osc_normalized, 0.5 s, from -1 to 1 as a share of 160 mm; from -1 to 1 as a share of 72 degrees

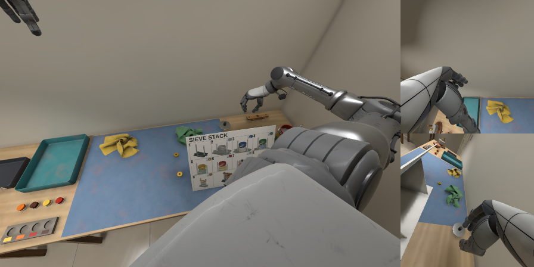R 367 -676 216, -1 0 -100, 86 51 -1, 28, tips 15 28 133, 25 72 135, 6 73 135, -11 74 132. L 692 -61 670, 0 0 -100, -100 0 0, 104, tips 9 10 133, 25 -112 135, 6 -113 135, -11 -113 131. Base. Head -43 52. Camera 110 -56 783, 45 -43 -79, -69 -73 0

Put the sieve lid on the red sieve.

[0.518, 0.122, -0.518, -0.003, 0.003, 0.158, 0.70, 0.004, 0.043, -0.006, 0.000, -0.020, -0.006, 0.000, -0.012, 0.001, 0.000, 0.000, 0.000, 0.000, 0.000, 0.000, 0.000, 0.000, 0.000, -1.00, 0.000, 0.000, 0.000, 0.000, 0.000, 0.000, 0.000, 0.000, 0.000, 0.000, 0.000, 0.000, 0.000, 0.000, 0.000, 0.000, 0.000]
